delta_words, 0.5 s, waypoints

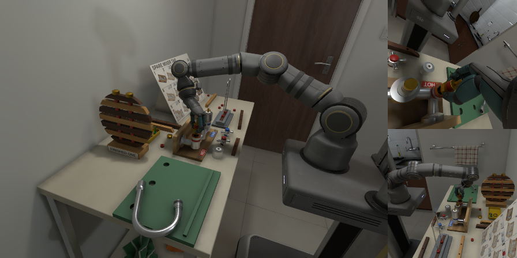R 33 380 688, 0 100 0, 53 0 -85, 22, tips 11 23 104, 20 57 105, 4 57 105. Base. Camera 493, 3 49 87, 100 -6 0

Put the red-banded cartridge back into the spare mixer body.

R down 3 close 15t504525491i498486496m500488495 B500500500
